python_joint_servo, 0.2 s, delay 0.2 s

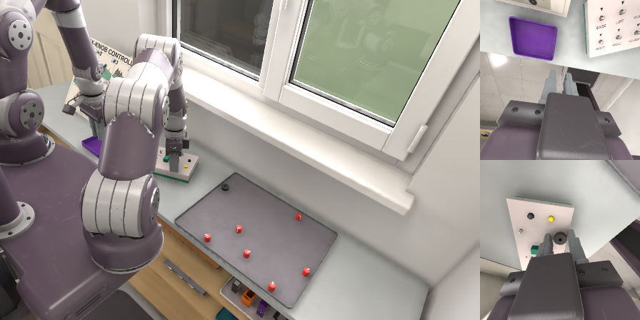R joints -36 46 23 78 0 32 82, 429 76 801, 0 0 -100, -73 -68 0, 33. L joints 24 13 34 120 0 13 -24, 312 300 861, 0 0 -100, 0 -100 0, 18. Torso joints 679. Base. Camera -137 -519 1507, 66 41 -63, 60 -79 13
right.servo_j([-0.623, 0.811, 0.406, 1.354, 0.000, 0.565, 1.440])
right.gripper.move(0.033)
left.servo_j([0.416, 0.227, 0.591, 2.086, 0.004, 0.234, -0.417])
left.gripper.move(0.018)
torso.move(0.679)
base.move(0.000, 0.000, 0.000)

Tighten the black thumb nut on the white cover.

right.servo_j([-0.622, 0.812, 0.410, 1.346, 0.005, 0.569, 0.554])
